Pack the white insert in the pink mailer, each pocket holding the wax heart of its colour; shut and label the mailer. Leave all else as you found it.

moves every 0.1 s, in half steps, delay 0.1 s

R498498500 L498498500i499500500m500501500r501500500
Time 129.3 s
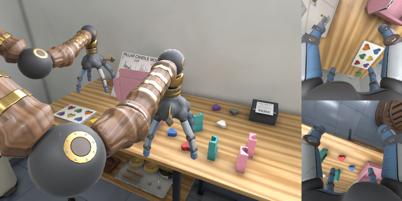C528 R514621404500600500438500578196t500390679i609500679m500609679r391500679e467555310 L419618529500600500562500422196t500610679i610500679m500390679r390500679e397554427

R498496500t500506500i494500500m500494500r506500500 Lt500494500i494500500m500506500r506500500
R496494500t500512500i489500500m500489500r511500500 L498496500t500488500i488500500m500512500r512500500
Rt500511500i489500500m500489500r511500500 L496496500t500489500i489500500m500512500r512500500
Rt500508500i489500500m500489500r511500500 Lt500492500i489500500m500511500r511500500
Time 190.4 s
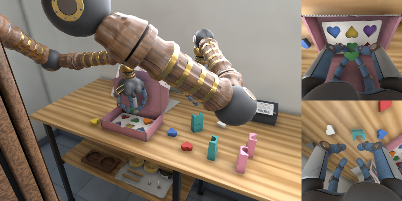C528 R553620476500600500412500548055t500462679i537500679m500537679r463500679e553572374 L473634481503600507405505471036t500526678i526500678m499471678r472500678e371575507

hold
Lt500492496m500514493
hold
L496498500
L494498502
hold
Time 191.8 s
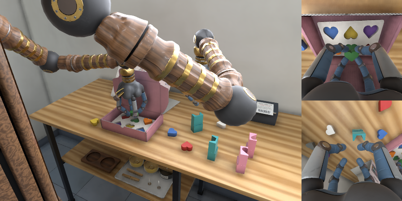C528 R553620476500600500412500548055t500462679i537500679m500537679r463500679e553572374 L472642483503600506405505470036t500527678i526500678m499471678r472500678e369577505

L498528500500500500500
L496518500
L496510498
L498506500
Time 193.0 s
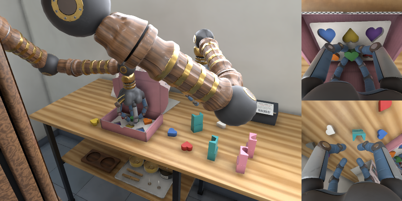C528 R553620476500600500412500548055t500462679i537500679m500537679r463500679e553572374 L472647483503600506405504470042t500529678i529500679m499468678r469500679e369579503

Lt500502500i503500500
Lt500502500i503500500r499500500
Lt500502500i503500500m501500500r499500500
Lr499500500
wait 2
L498488500e504490508
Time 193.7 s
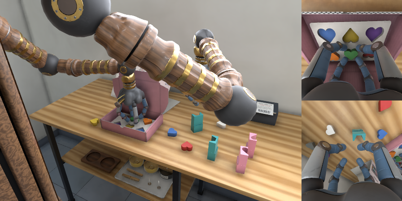C528 R553620476500600500412500548055t500462679i537500679m500537679r463500679e553572374 L472647483503600506405504470046t500532678i533500679m500467678r467500679e369579503

L496474500
L484458500500502498500
L468448498498502498500t500504500i503500500m500497500r496500500
L442448500496502498500t500505500i505500500m500495500r495500500
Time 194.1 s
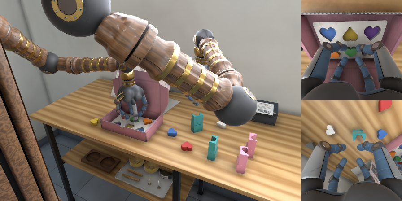C528 R553620476500600500412500548055t500462679i537500679m500537679r463500679e553572374 L470640483504600506404505471046t500533678i533500679m500467678r467500679e366577506

L418454501494502498500e422484517
L396466503494502498500e398458531
L384478505492502496500e380458521
L380490505490504496500e366474497
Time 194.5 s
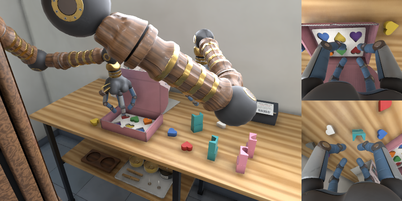C528 R553620476500600500412500548055t500462679i537500679m500537679r463500679e553572374 L452632483507600503404507472056t500537678i538500679m500462678r462500679e344571510

L380500505490504498500
L388510505492502500500
L398520505494502500500
L422520503496502500500
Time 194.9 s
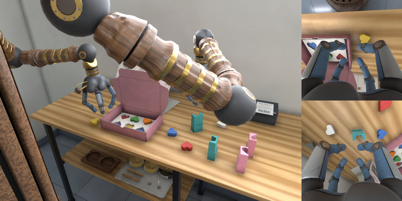C528 R553620476500600500412500548055t500462679i537500679m500537679r463500679e553572374 L425633484510599497404509474056t500537678i538500679m500462679r462500679e315567503

L450516502
L476510500498500502500
hold
hold
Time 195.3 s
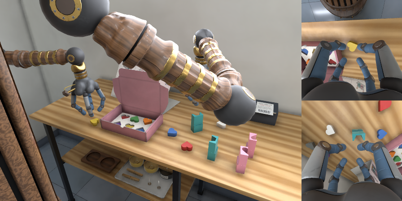C528 R553620476500600500412500548055t500462679i537500679m500537679r463500679e553572374 L418635484510599495404508474056t500537678i538500679m500462679r462500679e308566500

hold
hold
hold
hold
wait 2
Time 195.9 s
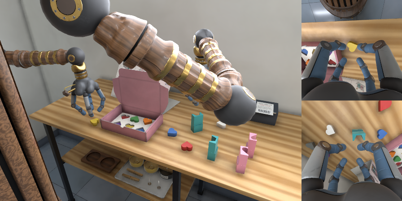C528 R553620476500600500412500548055t500462679i537500679m500537679r463500679e553572374 L418635484509599495404508474056t500537678i538500679m500462679r462500679e308566500

L500506498
L500514498
L500524496
L500534496
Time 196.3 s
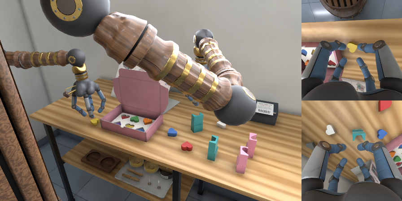C528 R553620476500600500412500548055t500462679i537500679m500537679r463500679e553572374 L419639484509599495404508474056t500537678i538500679m500462679r462500679e309567499

L502540496
L502540496
L502536496
L502526496
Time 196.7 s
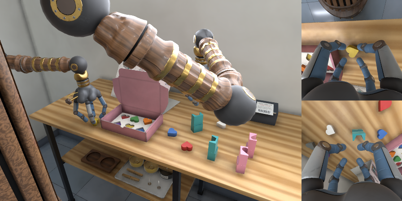C528 R553620476500600500412500548055t500462679i537500679m500537679r463500679e553572374 L419647483509599495404508474056t500537678i538500679m500462679r462500679e309570497

L500516498
L498506498
L498502498
hold
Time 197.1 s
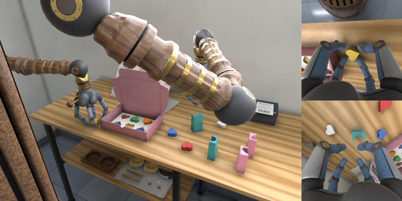C528 R553620476500600500412500548055t500462679i537500679m500537679r463500679e553572374 L420650483509599495404508474056t500537678i538500679m500462679r462500679e310571497

hold
Lt500498500i498500500m500502500r503500500
L498498500500502500500t500496500i495500500m500504500r505500500
Lr505500500
Lt500496500i495500500m500504500r505500500
Lt500496500i495500500m500504500r505500500
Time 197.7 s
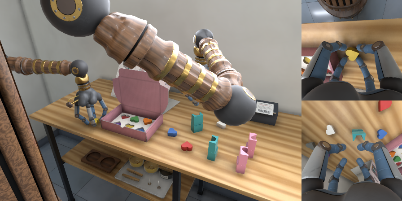C528 R553620476500600500412500548055t500462679i537500679m500537679r463500679e553572374 L419650483509599495403508475048t500533678i533500679m500466679r467500679e310570497

Lt500496500i495500500m500504500r505500500
Lt500496500i498500500m500504500r506500500
Lt500496500i500500499m500504500r500500499
L500500498t500496500i500500499m500504500r500500499
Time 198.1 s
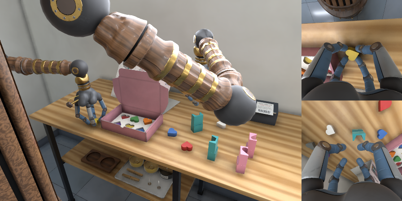C528 R553620476500600500412500548055t500462679i537500679m500537679r463500679e553572374 L419650483509599495403508475039t500529678i532500679m500470679r470500680e310570497

Lt500496500m499500500
Lt500499499i495500498m500504498r507500498
Lt500496497i489500496m500509495r513500495
Lt500492495i484500493m500515492r518500492
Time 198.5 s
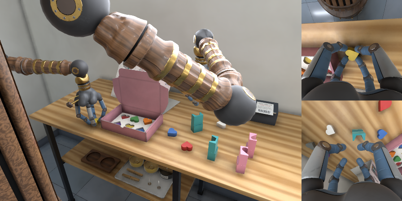C528 R553620476500600500412500548055t500462679i537500679m500537679r463500679e553572374 L420650483509599495403508475035t500526678i531500678m500472678r471500679e310571497

Lm499514494
hold
Li486499494
hold
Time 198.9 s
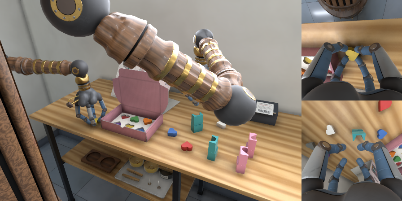C528 R553620476500600500412500548055t500462679i537500679m500537679r463500679e553572374 L420650483509599495403508475033t500526677i530501678m501473678r471500679e310571497

hold
L498490498
L498480500500498500500
L502462502500494500500
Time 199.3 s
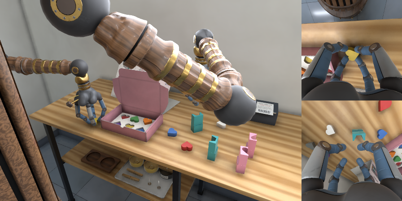C528 R553620476500600500412500548055t500462679i537500679m500537679r463500679e553572374 L420647483509599495404508474033t500526677i530501678m501473678r471500679e310570497

L510444500498488502500
L522434498496474504500
L534434496494462506500
L546446492494450510500
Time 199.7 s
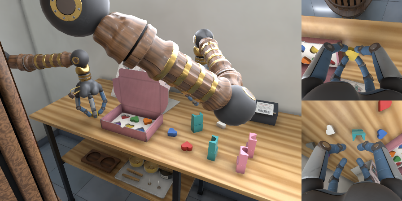C528 R553620476500600500412500548055t500462679i537500679m500537679r463500679e553572374 L425633484507600493412503453033t500526677i530501678m501473678r471500679e315572499

L556460486494442512500e586522521
L564474480494438512500e594488547
L570484481494438512500m497513494r516499493e598478551
L574494479494438512500e598482541
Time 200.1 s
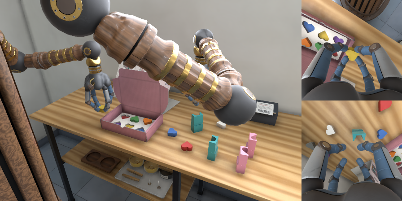C528 R553620476500600500412500548055t500462679i537500679m500537679r463500679e553572374 L440628480501600490443493418033t500526677i530500678m500473678r471501679e335573506

L574502477494438512500e596496521
L576510477496440510500e596492517
L578514477498444510500e594500507
L578514479500456508500e588514491
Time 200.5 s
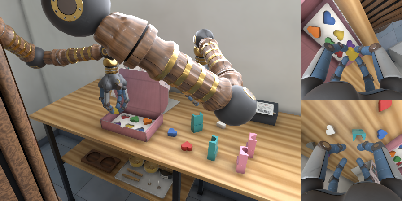C528 R553620476500600500412500548055t500462679i537500679m500537679r463500679e553572374 L457630475496599487484487402033t500526677i530500678m500473678r471501679e357571510

L572516479500468506500e578518483
L554512484500482502500e556510488
L534508490e534504494
L514504496
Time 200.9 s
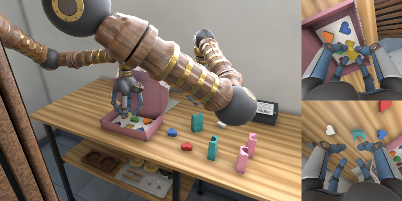C528 R553620476500600500412500548055t500462679i537500679m500537679r463500679e553572374 L468633472495599486495486401033t500526677i530500678m500473678r471501679e371574508

L502500498500500498500
L496498500
L496498500500500498500
hold
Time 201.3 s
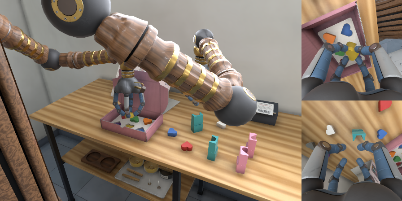C528 R553620476500600500412500548055t500462679i537500679m500537679r463500679e553572374 L468633472496599486495486401033t500526677i530500678m500473678r471501679e371574507

Lr516498493
L498500498
L498506498500500498500
L496514498
L496526498502500496500
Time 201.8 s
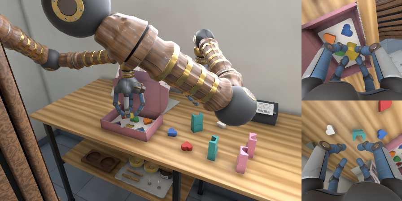C528 R553620476500600500412500548055t500462679i537500679m500537679r463500679e553572374 L468635472497599486495486401033t500526677i530500678m500473678r471500679e370575507

L496536500
L496538500502500496500
L496536498e490508492
L496528498
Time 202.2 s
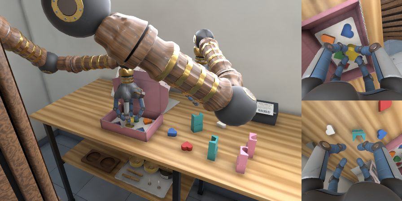C528 R553620476500600500412500548055t500462679i537500679m500537679r463500679e553572374 L468642472499599487495487401033t500526677i530500678m500473678r471500679e367578504

L498518500500500498500i487500495r517497492
L498510500
L498504500
L498502500
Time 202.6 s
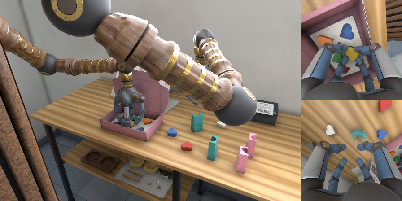C528 R553620476500600500412500548055t500462679i537500679m500537679r463500679e553572374 L468646472499599487495487401033t500526677i530501678m500473678r471500679e367579504

Lt500495498i490500496m498510496r513498495
Lt500498499i497500498m499503498r504499498
Lt500501500i501500500m500499500r499500500
Lt500501500i501500500m500498500r499500500
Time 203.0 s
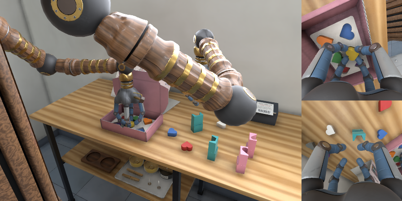C528 R553620476500600500412500548055t500462679i537500679m500537679r463500679e553572374 L468646472500599488495488401035t500527678i531501678m500473678r470501679e367579504

Lt500501499i502500500m500498500r499499499
Lt500502499i503500500m500497500r498499499
Lm500496501
Li501500500m500495501
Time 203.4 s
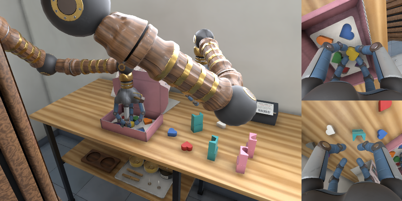C528 R553620476500600500412500548055t500462679i537500679m500537679r463500679e553572374 L468646472500599488495488401037t500529677i533501679m500472677r468501679e367579504

Li499500500
Lm500495501
Lm500495502
hold
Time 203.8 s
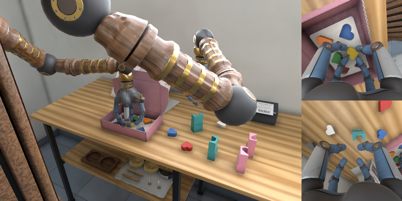C528 R553620476500600500412500548055t500462679i537500679m500537679r463500679e553572374 L468646472500599488495488401040t500529677i532501678m500470677r467500679e367579504

Lm500495502
hold
Lm501495502
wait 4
Lm501495502
hold
hold
R506502510500504500500e512484512 L496492500
R518508522500510500500e522468520 L496478500m500495502
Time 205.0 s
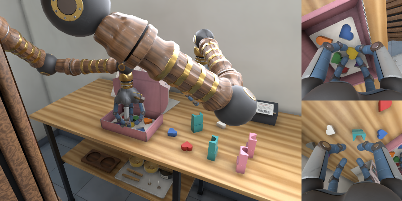C528 R553620476500600500412500548055t500462679i537500679m500537679r463500679e554570375 L468646472500599488495488401041t500529677i532501678m500469678r467500679e367579504

R534514538500522500500e514472538 L490460502500502500500
R548518554500536500500e500484556 L478446504500506500500t500505501i503499500m499498499r497500500
R557524568500550498500e491490570 L458436512500512500500t500506501i504499500r496500500
R563528574502558498500e487488580 L442428520502522498500t500505501
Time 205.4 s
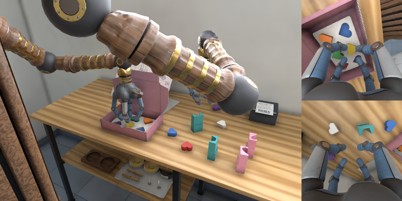C528 R562624486499600499424500565055t500462679i537500679m500537679r463500679e555566386 L465637473500599488492488401048t500532678i534500678m500464679r466500678e363575507

R565530576502560498500e485482586 L426428527504536496500t500503501m500499500
R567530575502558496500 L416430533504548496500
R561528570502548496500 L414432539504556496500e426434539
R556526562502536496500 L416430543504560496500e426424537
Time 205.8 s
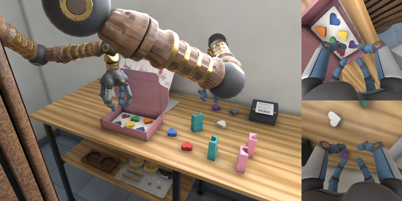C528 R577631503499600499459501591055t500462679i537500679m500537679r463500679e552561405 L449621480500600491463492407053t500536679i536500679m500464678r463500679e347563515

R542518544502522496500 L420432549504560498500e426422531
R526510528502510496500 L424432555506560498500
R512504512 L428432561506560498500
L432432565506558500500
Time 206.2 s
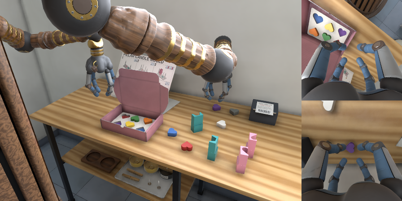C528 R585635512499600499472501596055t500462679i537500679m500537679r463500679e549556415 L432606491501600496426498433053t500536679i536500679m500464678r463500679e329547520

L433432567504552502500
L437434570504544502500e434430500
L446442564504532500500e440442494
L454450556502518500500e452454492
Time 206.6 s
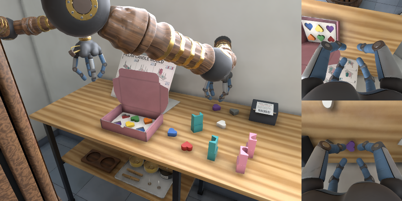C528 R585635513500600499472501596055t500462679i537500679m500537679r463500679e549556415 L418592506500600499407500464053t500536679i536500679m500464678r463500679e314532519

L466464540500508502500
L478476524
L490490508
hold
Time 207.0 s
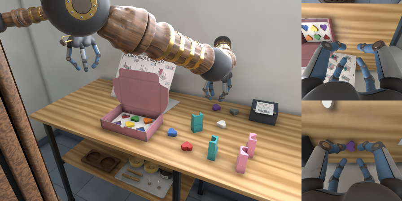C528 R585635513500600499472501596055t500462679i537500679m500537679r463500679e549556414 L412585514500600499405500470053t500536679i536500679m500464678r463500679e308528518

L500498498
hold
hold
hold
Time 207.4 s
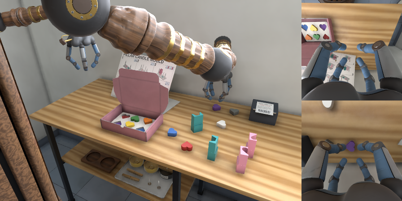C528 R585635513500600499472501596055t500462679i537500679m500537679r463500679e549556414 L412585514499600499405499470053t500536679i536500679m500464678r463500679e308527518

hold
hold
hold
R500498496
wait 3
R500504498
R500512498
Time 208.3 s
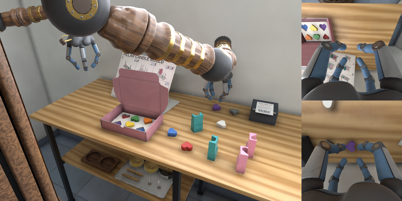C528 R585636512500600499472501596055t500462679i537500679m500537679r463500679e549557414 L412585514500600499405499470053t500536679i536500679m500464678r463500679e308527518

R498524498
R498532498502502502500
R498540496
R498542496
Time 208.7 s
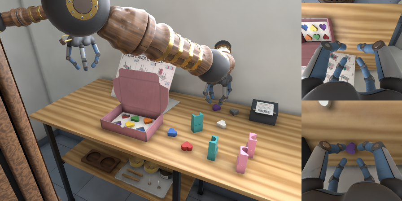C528 R585644512499600500473500596055t500462679i537500679m500537679r463500679e547559416 L412585514500600499405499470053t500536679i536500679m500464678r463500679e308527518

R498536498
R498524498
R498514498
R498506496
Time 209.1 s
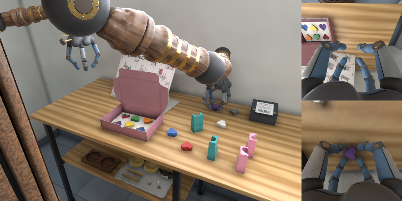C528 R585650512499600500473500596055t500462679i537500679m500537679r463500679e545560417 L412585514500600499405499470053t500536679i536500679m500464678r463500679e308527518

hold
hold
hold
Rt500505500i495500500m500495500r505500500
hold
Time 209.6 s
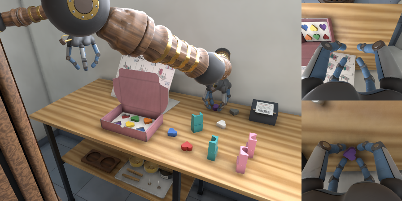C528 R585650512499600500473500596053t500464679i537500679m500537679r463500679e545560417 L412585514500600499405499470053t500536679i536500679m500464678r463500679e308527518

Rt500505500i495500500m500495500r505500500
Rt500505500i495500500m500495500r505500500
Rt500505500i495500500m500495500r505500500
Rt500505500i495500500m500495500r506500500
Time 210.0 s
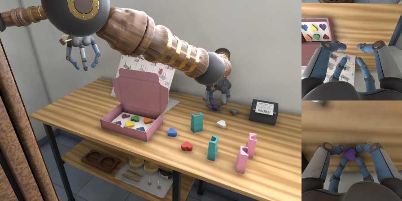C528 R585650512499600500473500596040t500471679i530500679m500530679r470500679e545560417 L412585514500600499405499470053t500536679i536500679m500464678r463500679e308527518

Rt500503500i494500500m500499500r506500500
Rt500503498i496500498m500496498r504500498
R500500498t500506496i491500495m500490495r509500495
Rt500510495i486500492m500484492r515500492
Rt500510495i485500492r515500492
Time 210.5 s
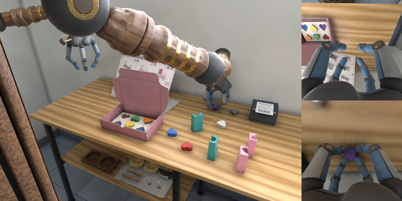C528 R585650512499600500473500596037t500472678i528500678m500528678r472500679e545560417 L412585514500600499405499470053t500536679i536500679m500464678r463500679e308527518

hold
Ri486499494m499486494r515500493
hold
hold
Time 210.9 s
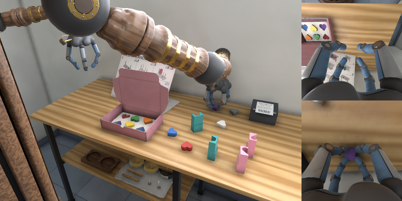C528 R585650512499600500473500596036t500473678i527500678m500528678r472500679e545560417 L412585514500600499405499470053t500536679i536500679m500464678r463500679e308527518

R498488496
R494478494
R486464482
R474454468500498500500e520508456
